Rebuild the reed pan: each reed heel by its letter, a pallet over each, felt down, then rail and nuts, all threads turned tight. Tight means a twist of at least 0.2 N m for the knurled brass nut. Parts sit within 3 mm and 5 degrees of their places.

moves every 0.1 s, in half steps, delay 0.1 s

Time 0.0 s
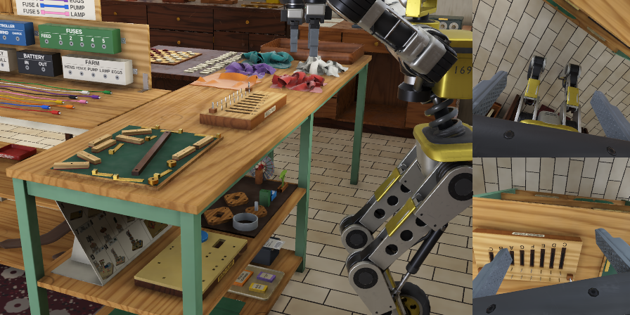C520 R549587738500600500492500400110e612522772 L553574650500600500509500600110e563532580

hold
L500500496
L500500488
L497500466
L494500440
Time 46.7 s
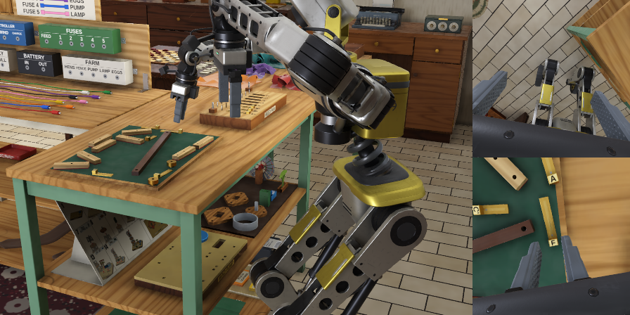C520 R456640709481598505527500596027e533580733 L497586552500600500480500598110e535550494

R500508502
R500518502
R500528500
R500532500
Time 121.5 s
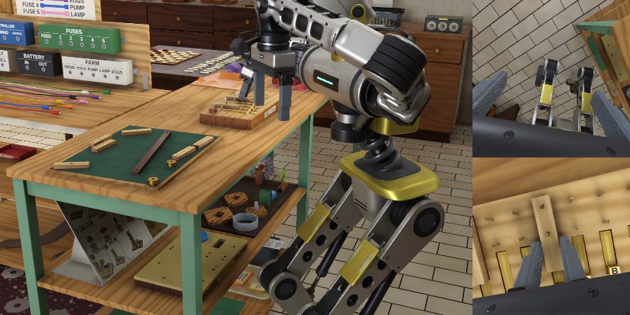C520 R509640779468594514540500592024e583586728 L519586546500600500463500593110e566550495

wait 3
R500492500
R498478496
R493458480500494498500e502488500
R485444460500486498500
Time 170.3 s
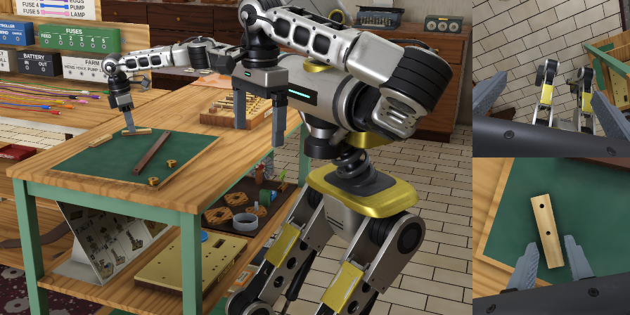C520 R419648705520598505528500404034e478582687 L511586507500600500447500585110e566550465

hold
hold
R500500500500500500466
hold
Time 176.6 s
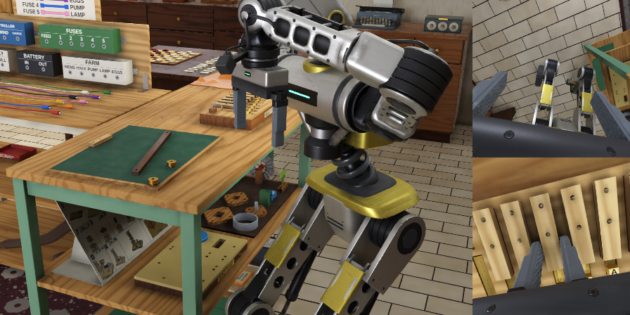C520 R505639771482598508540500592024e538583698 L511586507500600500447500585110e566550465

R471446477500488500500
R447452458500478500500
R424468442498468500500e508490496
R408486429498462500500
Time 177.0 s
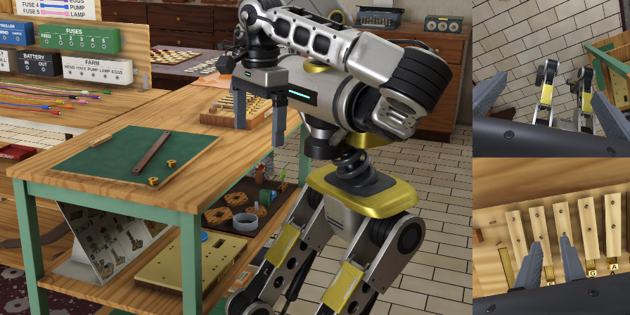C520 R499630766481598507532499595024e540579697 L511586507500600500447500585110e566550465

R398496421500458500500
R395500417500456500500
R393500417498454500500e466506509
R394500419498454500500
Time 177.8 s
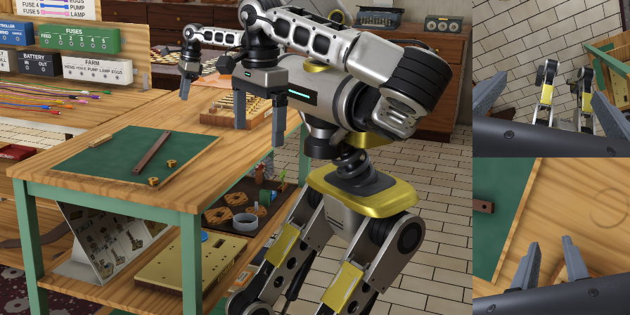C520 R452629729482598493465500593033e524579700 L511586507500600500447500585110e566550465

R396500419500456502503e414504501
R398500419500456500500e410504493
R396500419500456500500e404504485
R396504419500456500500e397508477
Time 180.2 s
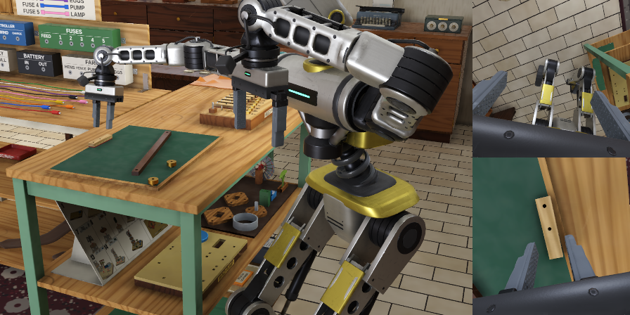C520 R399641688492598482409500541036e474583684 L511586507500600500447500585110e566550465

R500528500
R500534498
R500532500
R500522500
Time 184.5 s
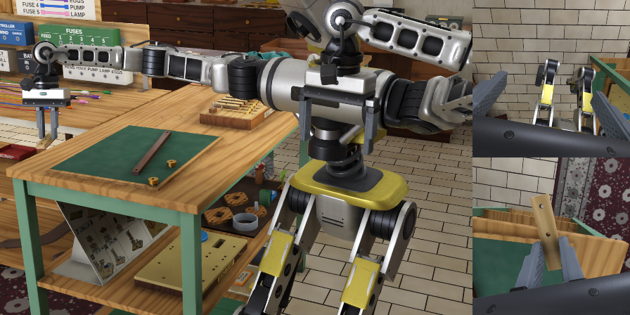C520 R378625608501598480400500498021e444581645 L549586493500600500416500555110e617550479

B500500556
B500500546
R500500502 B500500534
L498500500 B500500520
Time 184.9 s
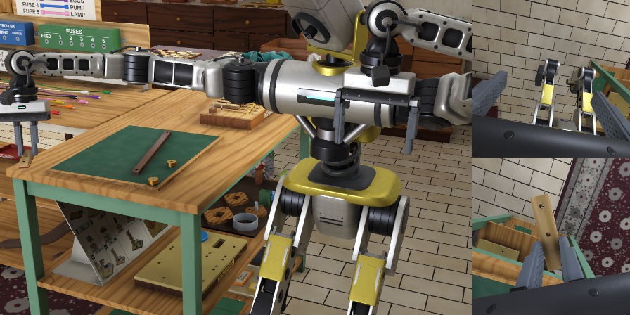C520 R376625582503598481401500484021e437581628 L562586492500600500409500542110e631550488

R500500504 B498500507
R498500504 L498500500 B491500501
B479500499
B465500499
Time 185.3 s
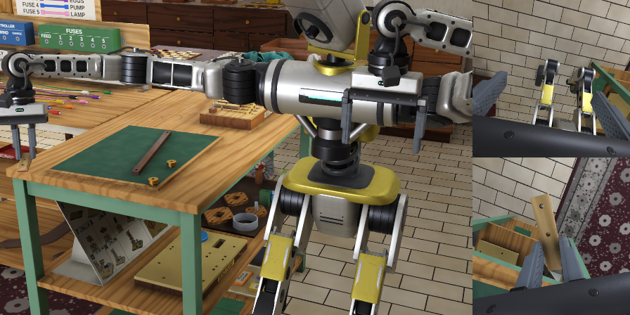C520 R377625582504598481401500483021e437581628 L564586494500600500409500541110e633550490

B453500500
B445500500
B440500500
B437500500
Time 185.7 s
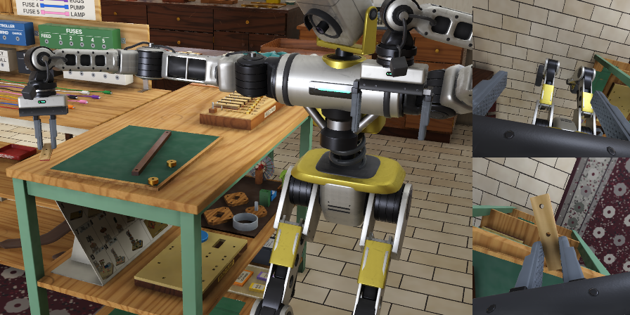C520 R385625602504598480401500483021e444581645 L572586513500600500409500541110e640550507

B438500500
B442500499
B449500499
B458500500
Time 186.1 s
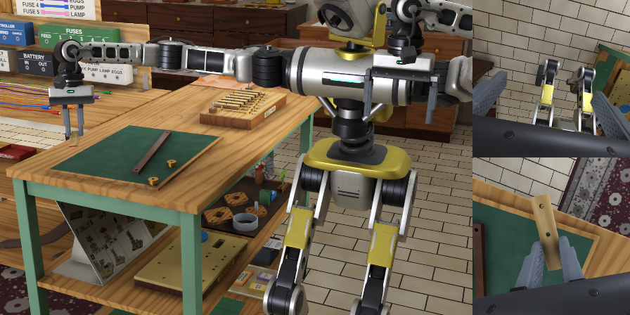C520 R396625626504598480401500483021e455581669 L583586537500600500409500541110e651550531

B470500500
B483500500
R500502498 B495500498
B501500490
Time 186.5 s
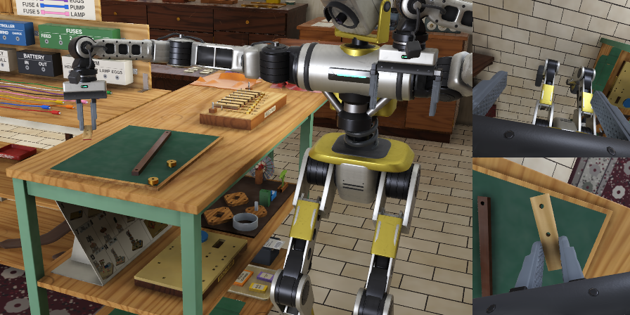C520 R401625637503598480401500483021e461581682 L587586548500600500409500541110e657550544

B502500479
R500500504 B500500467
R500500504500502500500 L498500502 B499500456
R500500504 B499500446
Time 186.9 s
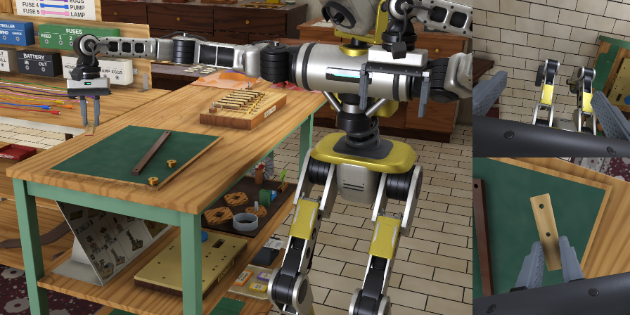C520 R401625653502598480400500493021e466581693 L578586547500600500413500549110e647550537

L498500500 B500500438
B500500432
B500500427
R500500502 B499500423
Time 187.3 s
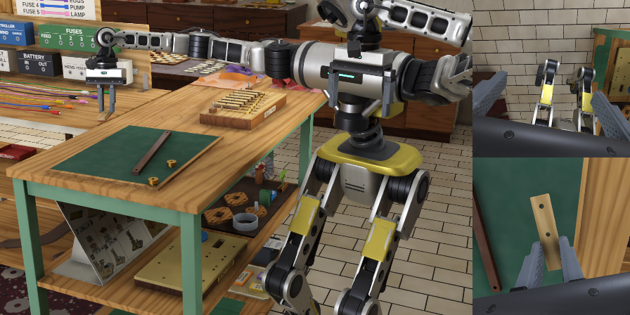C520 R406625685498598480401500510021e475581710 L563586550500600500423500564110e632550529

B500500421
B500500422
B500500424
L500500500 B500500428
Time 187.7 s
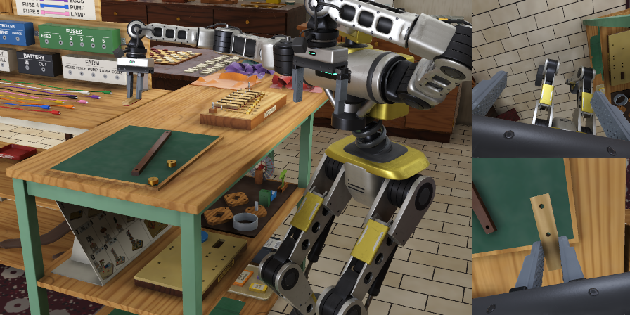C520 R422625725494598481406500533021e494581734 L542586558500600500440500580110e605550521

B500500435
B500500443
R500498498 B500500451
B500500461
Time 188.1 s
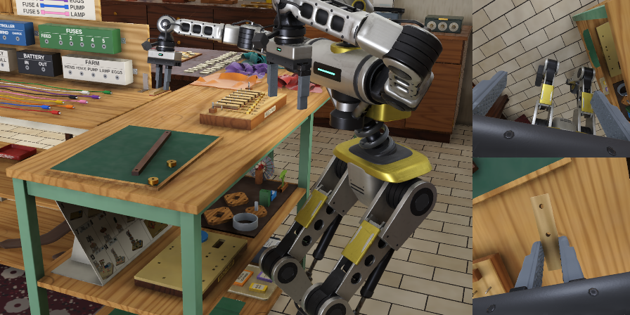C520 R443625757490598483415500552021e519581752 L526586568500600500457500590110e577550520

R498500498 B500500472
B500500484
R498500496 L502500498
hold
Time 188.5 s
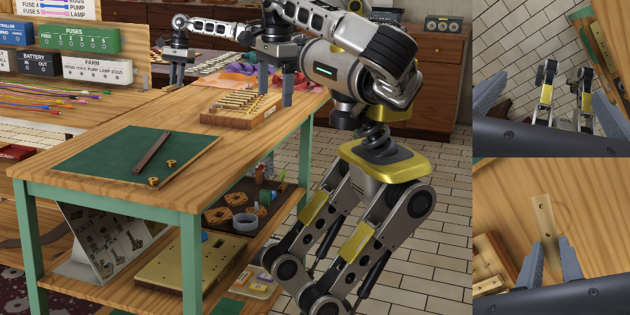C520 R449625764489598483418500557021e525581756 L522586571500600500463500593110e570550521

hold
hold
hold
R504500498500502500500
R508500496500508500500
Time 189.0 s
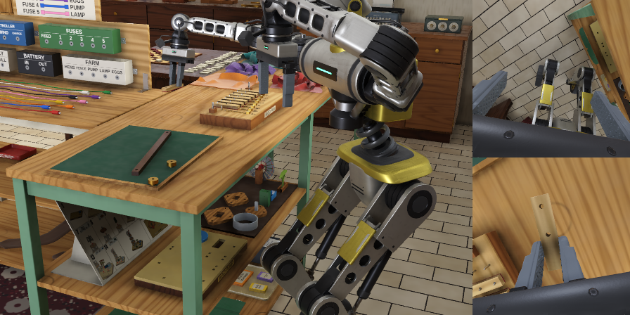C520 R449625764489598484418500557021e525581756 L523586571500600500462500593110e570550520

R522500491500522500500
R538500483500536500500
R559500476500552500500
R573500470500566500500
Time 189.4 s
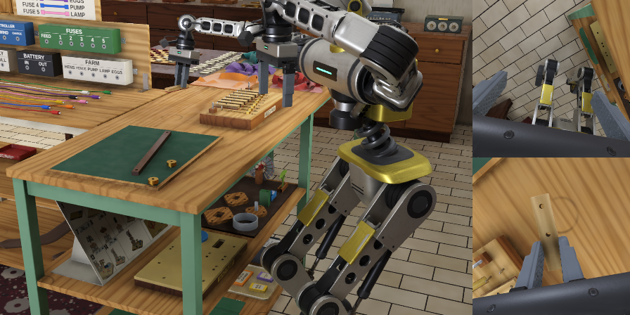C520 R455625761486598487431500572021e532580758 L523586571500600500462500593110e570550520

R583498466498574500500e598488511
R587498461498578500500e600494505
R589502463498580498500
R587506463498580498500
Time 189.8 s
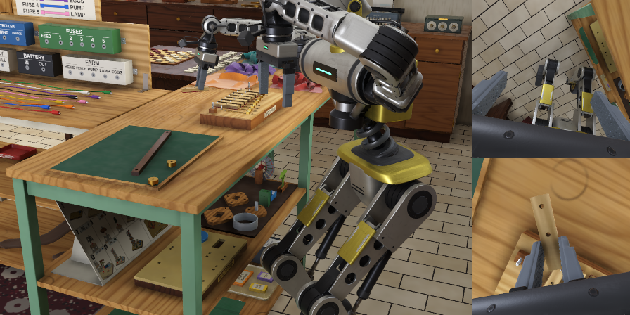C520 R475625753480598497486500599021e558576761 L523586571500600500462500593110e570550520

R583518468500574498500
R573526470500564500500
R555534478498550500500e546498489
R536534485498534500500
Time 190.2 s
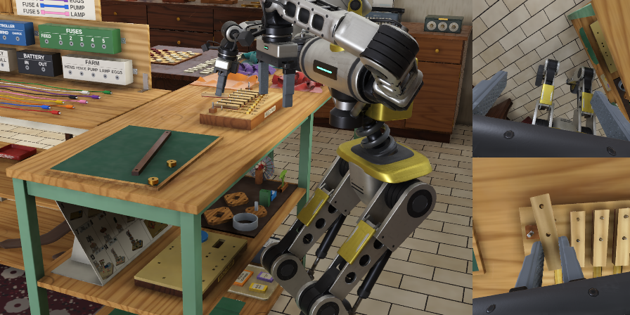C520 R491630746481598507533500594021e572574758 L523586571500600500462500593110e570550520

R518524491500518498500
R508512498
R502504500
hold
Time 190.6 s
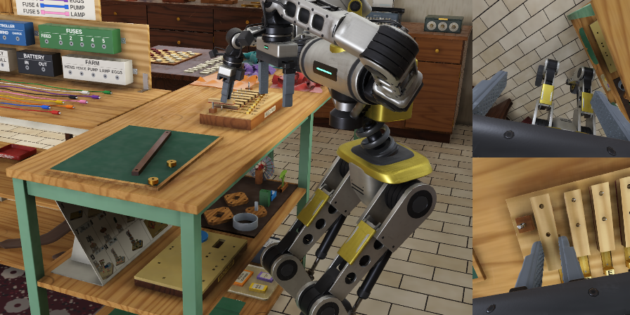C520 R493634745483598508540500591021e573574758 L523586571500600500462500593110e570550520

R500500500
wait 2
R500500502
R502502502
R504504504
R504506504500498502500
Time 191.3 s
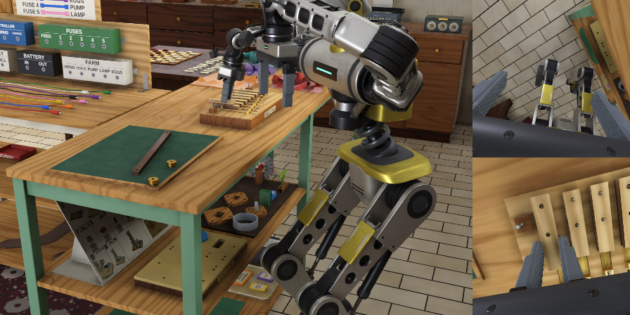C520 R494634746482598508540500591021e573574757 L523586571500600500462500593110e570550520

R504510502
R502512500
R500512500
R500512500
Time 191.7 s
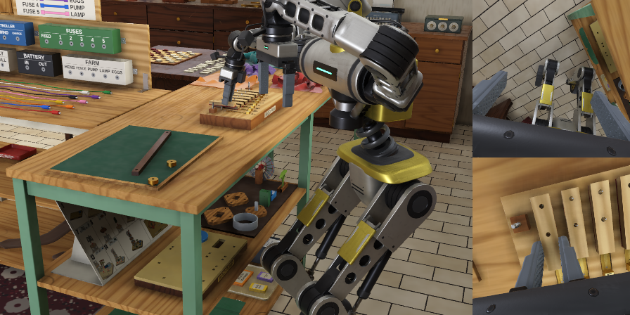C520 R494637746481598508540500592021e574574757 L523586571500600500462500593110e570550520

R500516500
R500518500
R500518500
R500512500
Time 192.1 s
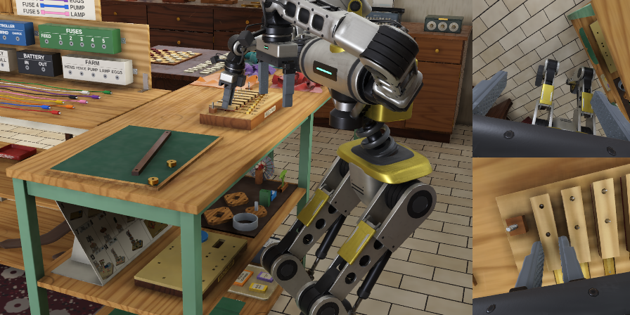C520 R494640746482598508540500592021e574574757 L523586571500600500462500593110e570550520

R500506500
hold
hold
R500504500500500498510
R500504500500500498503
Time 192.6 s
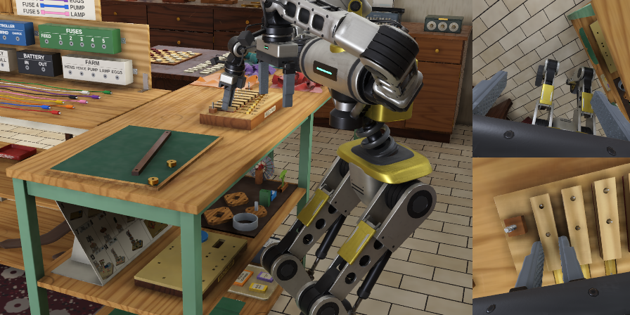C520 R494641746482598508540500592031e573574758 L523586571500600500462500593110e570550520

hold
hold
hold
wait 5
R500490500
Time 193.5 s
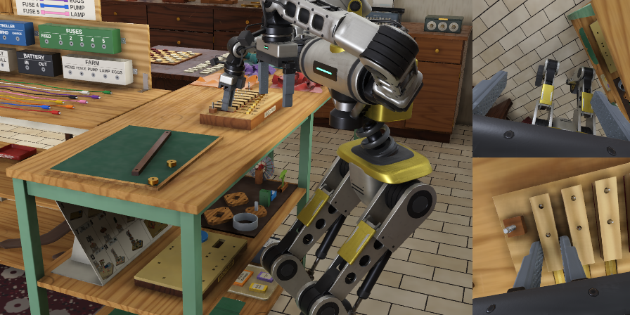C520 R494641746482598508540500592024e573574758 L523586571500600500462500593110e570550520

R500480498500498500500
R494462486500492500500e500506502
R483448470498484498500
R466452445498468496500
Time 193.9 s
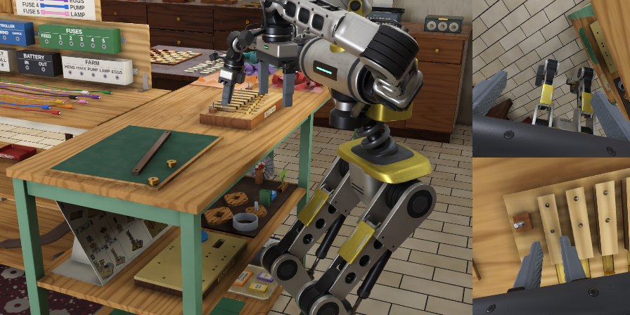C520 R493633743482598506534500594024e572574758 L523586571500600500462500593110e570550520

R452468423500454494500
R441484406500442494500
R435494396500436494500
R433500392500434494500e366524496
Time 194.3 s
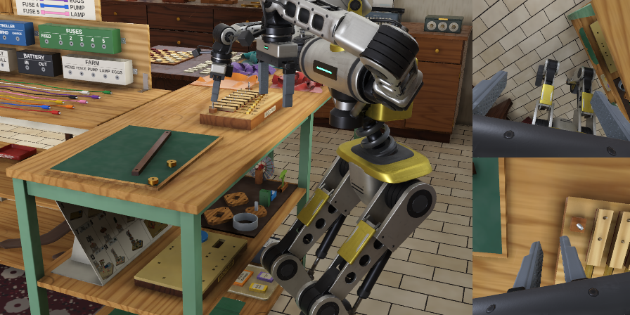C520 R481629724485599500494499600024e551575761 L523586571500600500462500593110e570550520

R433502390500434492505
R433500390502432494500
R435500392502432494505
R435500392504434496500
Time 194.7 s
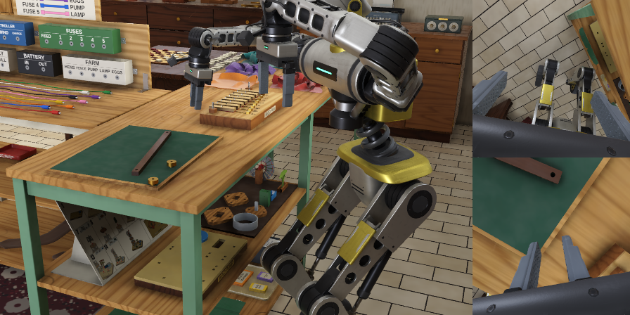C520 R466629701493600495446500584033e521581754 L523586571500600500462500593110e570550520

R433502392504434496500
R433506392506434496500
R433514394506434496500e401514407
R437528400506436498500
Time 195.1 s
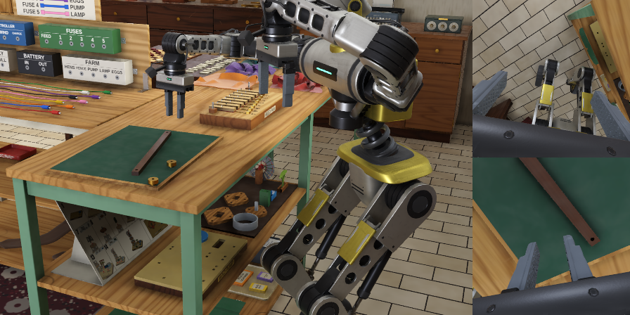C520 R452630677499600497413501549033e496586736 L523586571500600500462500593110e570550520

R443540412504444500500
R456546433504458500500
R469542455502472502500
R483530476500484502500
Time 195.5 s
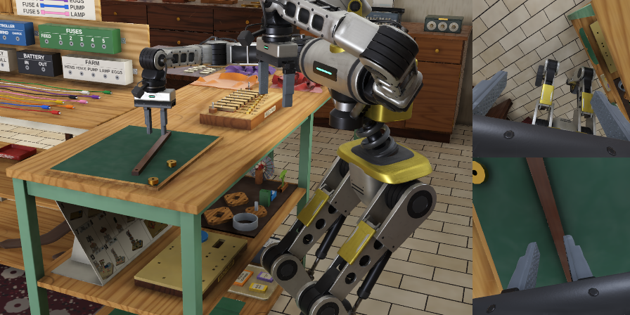C520 R442639662500600500402500518033e486590719 L523586571500600500462500593110e570550520

R494516492
hold
R500502500
hold
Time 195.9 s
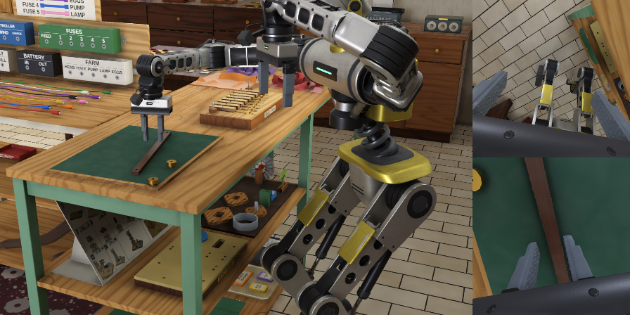C520 R442641661500600500401500515033e485590718 L523586571500600500462500593110e570550520

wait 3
R498504500
R496508502
R498518502
R500528500
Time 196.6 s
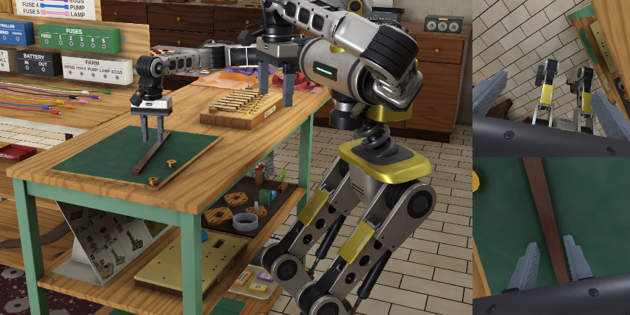C520 R441642661500600500401500515033e485591718 L523586571500600500462500593110e570550520

R500534500
R500532500
R498524500
R498512500
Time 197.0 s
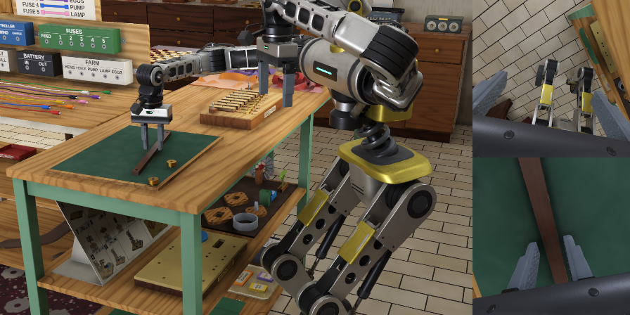C520 R441649661500600500401500515033e486593718 L523586571500600500462500593110e570550520

R500504500
hold
R502500500500500500467
hold
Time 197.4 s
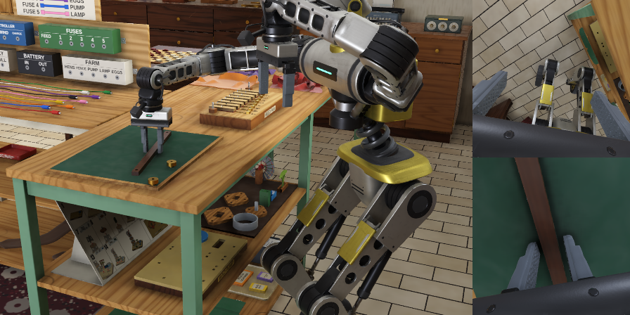C520 R441650661500600500401500515033e486594718 L523586571500600500462500593110e570550520

R500500500
hold
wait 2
R500492500
R502478502
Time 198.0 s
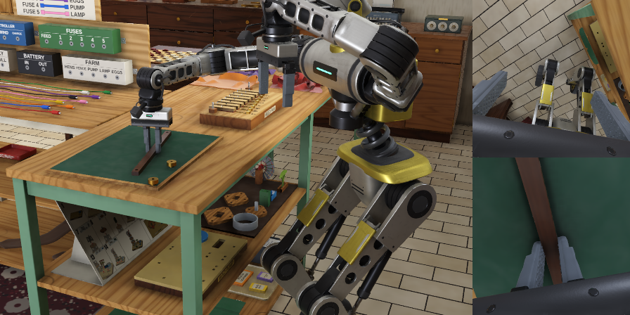C520 R441650661500600500401500515019e486594718 L523586571500600500462500593110e570550520

R508450516500502500500
R515426534
R530418561500504500500
R543426585502506500500
